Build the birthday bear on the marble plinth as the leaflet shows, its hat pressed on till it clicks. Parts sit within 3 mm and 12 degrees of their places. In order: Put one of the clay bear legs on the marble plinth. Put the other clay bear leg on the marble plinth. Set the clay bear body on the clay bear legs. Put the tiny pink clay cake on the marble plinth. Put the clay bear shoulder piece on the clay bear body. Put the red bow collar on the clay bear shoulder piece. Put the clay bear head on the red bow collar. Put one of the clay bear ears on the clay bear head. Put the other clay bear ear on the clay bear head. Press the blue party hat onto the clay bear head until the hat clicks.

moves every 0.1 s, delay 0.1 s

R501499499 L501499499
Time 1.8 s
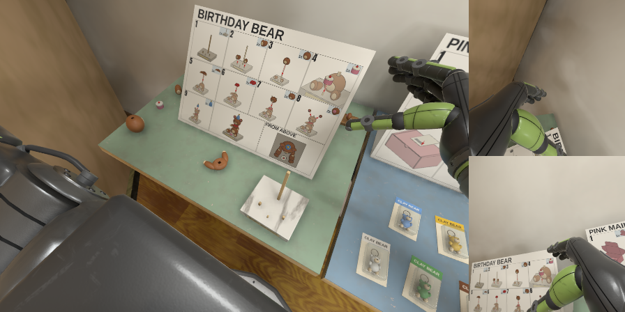C554 R554555313444543570561464571096t515488623i521606624m504606625r487607622l472604602e616591228 L462525375558545568581481444096t515512623i521394624m504394625r487393622l472396602e394536305 E533554

R501497499 L501497499
R501492499e500493500 L500491499e500493500
R500485499e499486500 L500484499e500487500
R500478499e500480500 L501478499e500480500
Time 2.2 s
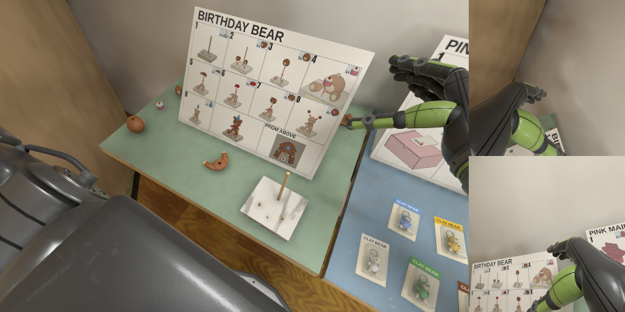C554 R554555313444543570561464571096t515488623i521606624m504606625r487607622l472604602e616591228 L462524375558545568581481444096t515512623i521394624m504394625r487393622l472396602e394536305 E533554

R500475499e500476502 L501474498e500475499
R501473499e501475503 L501472498e500474499
R501475499e500477502 L501475499e500477500
R501477499e500478501 L501477499e500478500
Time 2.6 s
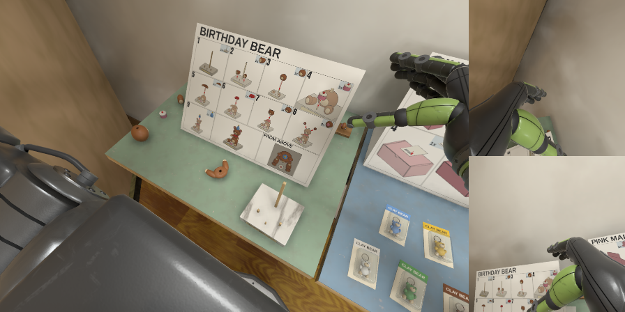C554 R554554313444544570561464571096t515488623i521606624m504606625r487607622l472604602e616590229 L462523375558545568581481444096t515512623i521394624m504394625r487393622l472396602e394534305 E533554

R501478499e500479500 L500477499e500479500
R501479498e500480499 L500478498e500480500
R500479498e500479500 L501478498e500480500
R500478498e500479500 L501478498e500480500
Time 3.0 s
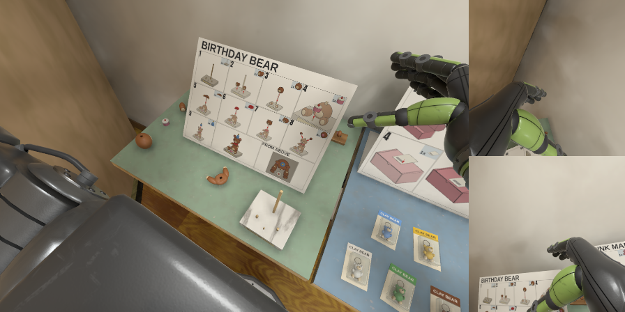C555 R554554313444544570561464571096t515488623i521606624m504606625r487607622l472604602e616590229 L462523375558545568581481444096t515512623i521394624m504394625r487393622l472396602e394534304 E533554

R501478499e500479500 L500479499e500480500
R501479499e500480500 L500478499e500481500
R500482498e499482499 L501481498e500483501
R500488498e499487496 L501487498e500489502
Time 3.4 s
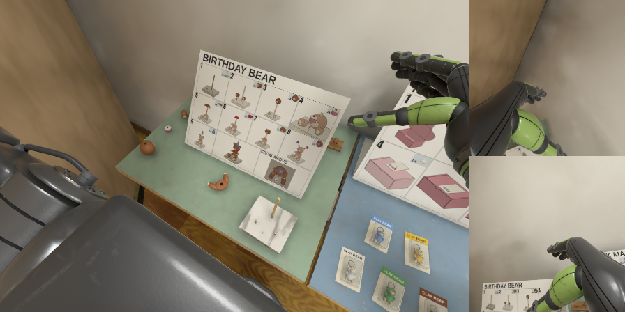C555 R554554313444544570561464571096t515488623i521606624m504606625r487607622l472604602e616590229 L462523375558545568581481444096t515512623i521394624m504394625r487393622l472396602e394535304 E533554

Re499494496
hold
hold
R500497498
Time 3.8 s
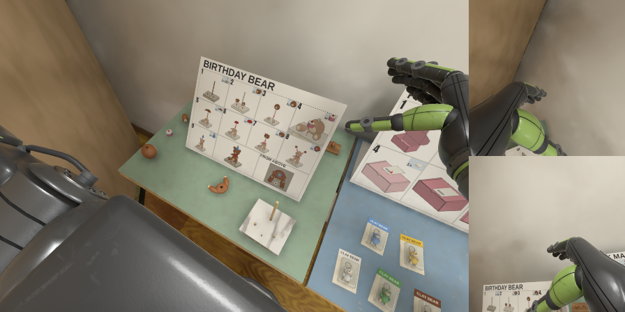C555 R554556313444544570561464571096t515488623i521606624m504606625r487607622l472604602e616591227 L462525375558545568581481444096t515512623i521394624m504394625r487393622l472396602e394536305 E533554

hold
L500498498 B501501500
B506506501
B515514503
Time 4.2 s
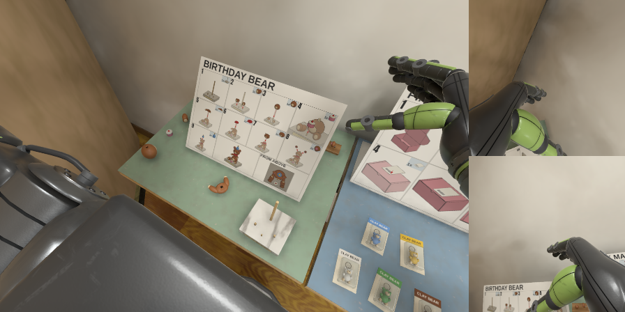C554 R554555313444543570561464571096t515488623i521606624m504606625r487607622l472604602e616591228 L462524375558545568581481444096t515512623i521394624m504394625r487393622l472396602e394536305 E533554

B526524505
B535533507
B540539508
B544542508
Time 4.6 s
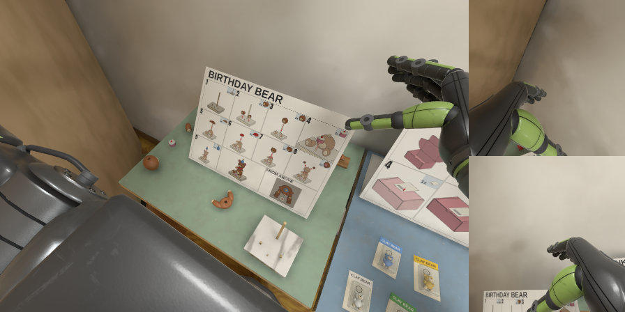C554 R554555314444543570561464571096t515488623i521606624m504606625r487607622l472604602e616591226 L462524376557545568581481444096t515512623i521394624m504394625r487393622l472396602e394537304 E533554

B544542508
B542540508
B538536508
B531530506
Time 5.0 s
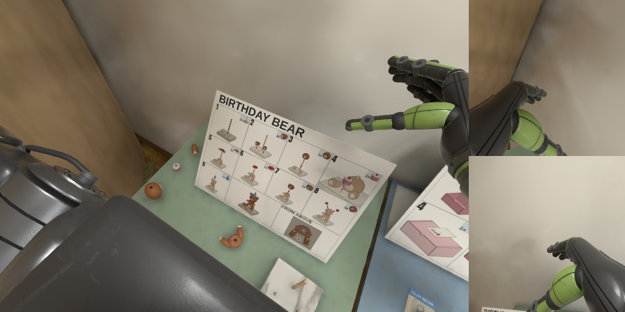C555 R554556312444544570561464571096t515488623i521606624m504606625r487607622l472604602e616591226 L462525375558545568581481444096t515512623i521394624m504394625r487393622l472396602e394536304 E533554

B522521504
B512511502
hold
hold
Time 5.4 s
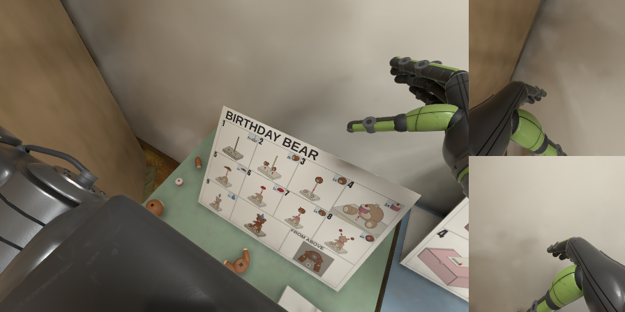C555 R554556311444544570561465571096t515488623i521606624m504606625r487607622l472604602e617590224 L462525374558545568581481444096t515512623i521394624m504394625r487393622l472396602e394536302 E533554

hold
hold
hold
hold
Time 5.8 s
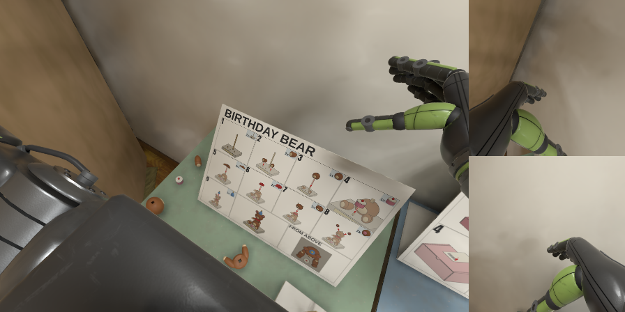C554 R554555313444544570561464571096t515488623i521606624m504606625r487607622l472604602e616591228 L462524375558545568581481444096t515512623i521394624m504394625r487393622l472396602e394536305 E533554

hold
hold
hold
R500499498 L500498498 E492500
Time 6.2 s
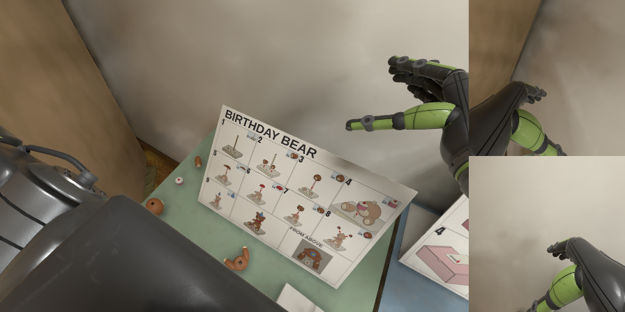C555 R554555313444544570561464571096t515488623i521606624m504606625r487607622l472604602e616591228 L462525375558545568581481444096t515512623i521394624m504394625r487393622l472396602e394536305 E533554

E468499
L500500500 E436498
R501499499 E407497
E394497
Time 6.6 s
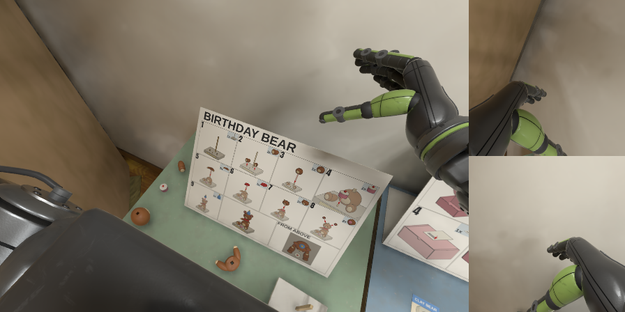C554 R535556322430544557544464582096t515488623i521606624m504606625r487607622l472604602e614591252 L431525363542545579591481463096t515512623i521394624m504394625r487393622l472396602e380537280 E521554

E402498
E430498
hold
hold
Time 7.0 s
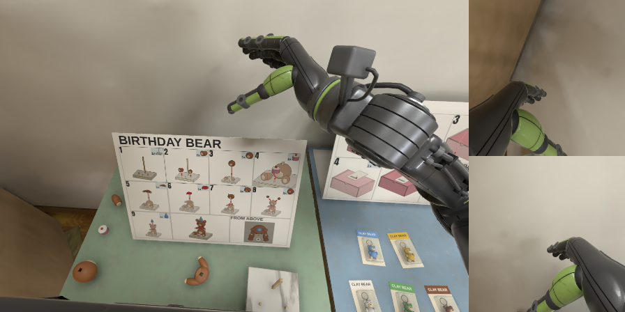C554 R501556328415544530514464592096t515488623i521606624m504606625r487607622l472604602e599591288 L390525331513545588598481496096t515512623i521394624m504394625r487393622l472396602e370537236 E501553

hold
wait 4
Lm500502500
Li498500500m500519499r500511501l500502501
Li496500500m500544485r500542494l502524507
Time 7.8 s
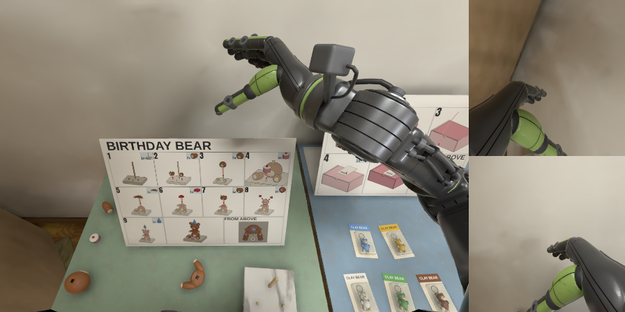C554 R499556328414544528512464593096t515488623i521606624m504606625r487607622l472604602e598591290 L388525329511545589598481497096t515512623i521394624m504396625r487394622l472396602e370537233 E500553

Li495500500m502554462r502563467l506554496
Lm502540457r503550448l507560468
Li498500500m502517470l505537455
Ll501510465
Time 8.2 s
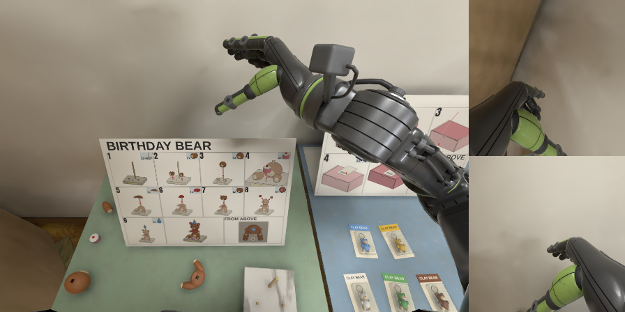C554 R499556328414544528512464593096t515488623i521606624m504606625r487607622l472604602e598591290 L388525329511545589598481497072t515512623i516396624m506455585r490460580l478459586e370537233 E500553

Lm500501494l500500486
Lm500500495r500499495l500499495
Rm500498500 Ll500499497
Ri498500500m500481499r500489501l500498501 Lr500500498l501500498
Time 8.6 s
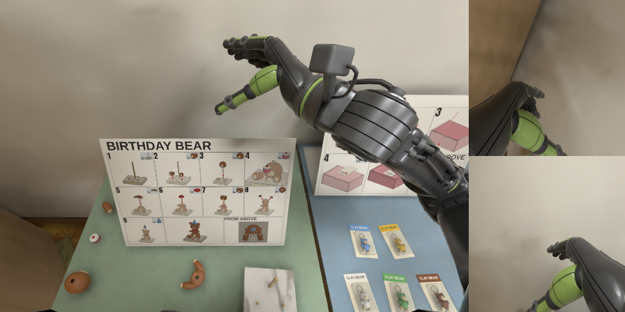C554 R499556328414544528512464593096t515488623i521606624m504606625r487607622l472604602e598591290 L388525329511545589598481497072t515512623i515394624m506457575r490460568l478461561e370537233 E500553

Ri496500500m500456485r500458494l502476507 Lr500500499
Ri495500500m502445462r502437467l506446496
Rm502460457r503450448l507440468
Ri498500500m502484470l505463455
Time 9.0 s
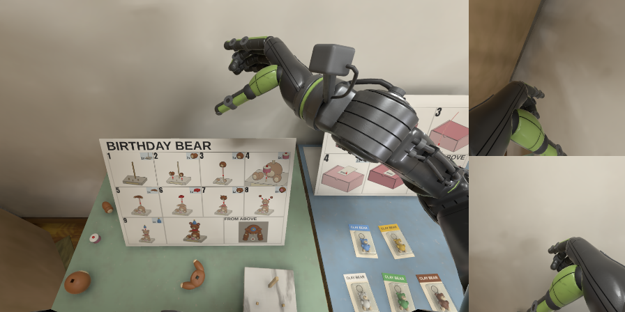C554 R499556328414544528512464593080t515488623i517606624m504560608r488561613l474575609e598591290 L388525329511545589598481497072t515512623i515394624m506457574r490460566l479461560e370537233 E500553

Rm501496488l501490465
Rm500499494l500500486
Rt500501500i500499500m500500495r500501495l500501494 Lt500499500i500501500
R502489499498497498500t500512501i500489501 L508503497499507501500t500488501i500511501
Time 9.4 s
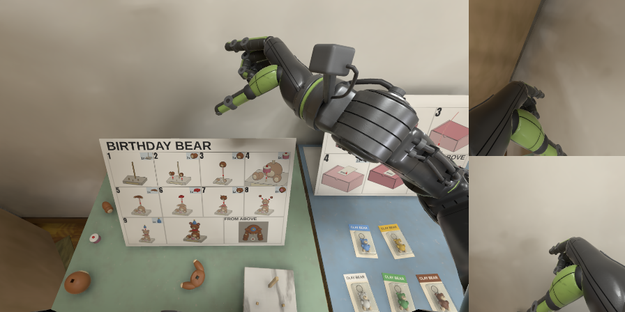C554 R499556328414544528512464593072t515488623i515605624m506543577r490539570l478538562e598591290 L388525329511545589598481497072t515512623i515395624m506457574r490460566l479461560e370537233 E500553

R504472499496493494500t500515501i500487501 L517509495497517502500t500488501i500513501
R511460497495489490500t500515501i500485501 L525516494495527503500t500486501i500515501
R522455493493486488500t500513500i500486500 L530521495494533504500t500487500i500514500
R534458487493485488500t500504500i500496500 L534524494494537505500t500487500i500512500
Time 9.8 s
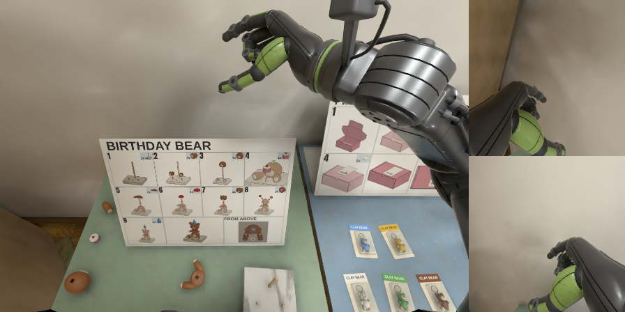C554 R502544327417554515498470595047t515504624i515589625m506544574r490540566l479539560e603573296 L397531327534551579594483470049t515497624i515411625m506457574r490460566l479461560e368555237 E500553

R546468481495486489500t500515499i500486499m500500498r500500498l500500499 L537526493494540507500i500508500l500499499
R554481477497488491500t500505500i500495500m500499500r500501500l501500500 L539527491495541508500t500497500i500503500l500499500
R557490476498491492500t500504500m500500501r500500501 L540529490496541509500t500492499i500509499r500500499l500500499e505523504
R557496476498492493500r500500501 L540531489497541510500t501479497i502522496m500500497r500500497l500500498e504517503
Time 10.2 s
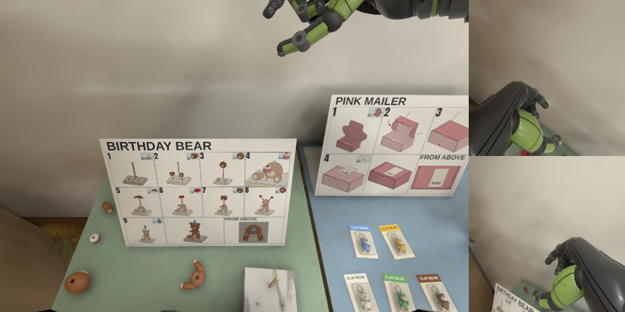C554 R522533318425566497476478595030t515515624i515577625m506543573r490540566l479539559e617563285 L414543324566561544563487424033t515487624i515421625m506457574r490460566l479461559e371570242 E500553

R557499477498492494500 L539533487498541510500t500500501i500498500m500500501r500500501l500500501
R558501477498492494500 L540534485500541509500t500507501m500500501r500500501l500500501
R557502477498493493500 L541536483501540509500
R556506477499492493500e517503461 L541537481503539509500
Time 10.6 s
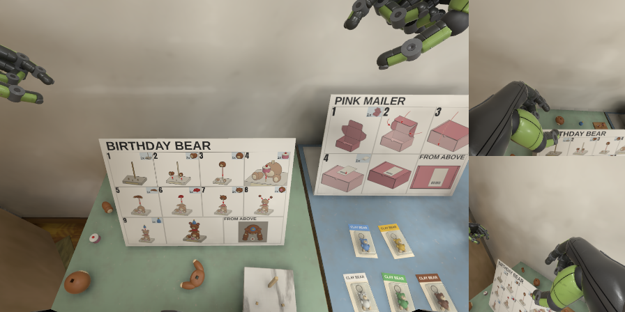C554 R544533310432572489466482592032t515515624i515579625m506544575r490540566l479539560e626564272 L429557318571571505517490402026t515482625i516425625m506457574r490460566l479461559e372575244 E500553

R555513476499492493500e513508462 L540537478504539508500e508514516
R550524477499491492500e505522474 L540538476505538508500e511519520
R541538479499491492500e494538489 L540539475506537507500e514523522
R529550483499492493500e487549495 L538539474507536505500
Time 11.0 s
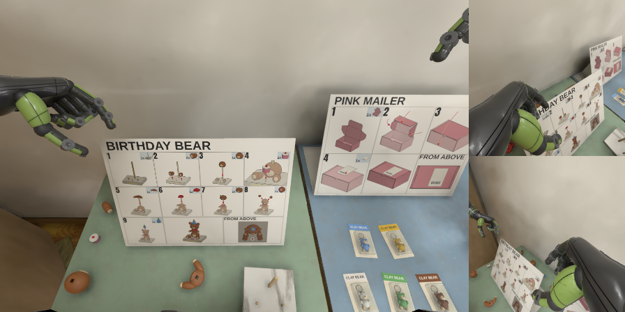C553 R568540299443579480452487587032t515514624i515579625m506544575r490540566l479539560e630573256 L448576307551581470455495411032t515486624i515421625m506457574r490460566l479461560e376583253 E500553

R517558488499493493500e487547486 L536539473507535504500
R508561490499494493500e491538470 L535538472507533504500
R502562491499495494500e494528458 L534537471507531502500
R500562491500495494500e495522453 L530533472507528501500
